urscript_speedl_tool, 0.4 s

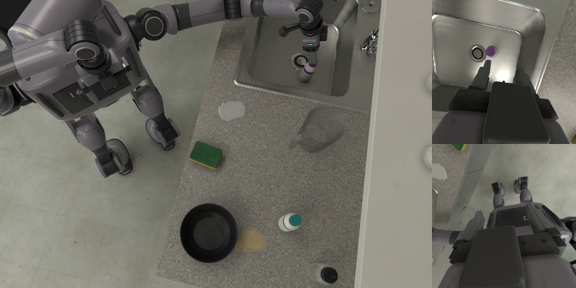R -258 765 395, 0 100 0, -85 0 -53, 94. L 349 975 649, 33 94 -7, -23 0 -97, 56. Camera 1227, 1 95 31, 100 -1 0

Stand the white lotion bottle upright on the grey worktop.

speedl(in_tool([0.000, 0.000, 0.000, 0.00, 0.00, 0.00]), a=5) # right
rq_move(0) # right
speedl(in_tool([-0.003, -0.018, 0.037, 0.01, 0.00, -0.03]), a=5) # left
rq_move(103) # left
